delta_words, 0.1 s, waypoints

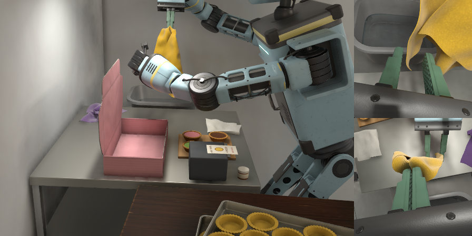R -22 218 1654, -2 87 -50, -100 -1 3, 1. L -76 408 1609, 23 42 88, 97 1 -26, 29. Base. Camera 580, 1 35 94, 100 -3 0

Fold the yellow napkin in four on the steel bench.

R near 1 close 1 L up 1 near 1 close 7 B500500500
